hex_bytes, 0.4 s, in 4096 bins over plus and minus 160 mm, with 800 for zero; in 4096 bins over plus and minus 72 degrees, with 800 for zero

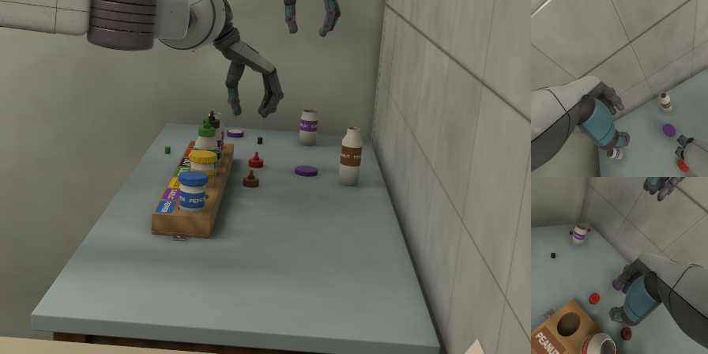R -9 400 1867, -1 100 0, 96 0 26, 43, tips 21 26 153, 34 90 154, 9 90 154. L 119 212 1972, -1 100 -1, -100 -1 4, 51, tips 21 -22 153, 34 -94 155, 9 -94 155. Base. Camera 554, 2 29 96, 100 -7 0

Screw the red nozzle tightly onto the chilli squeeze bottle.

98793CB68800800800A3880080080080080080080080080079F786838800800800918800800800800800800800800800800800800
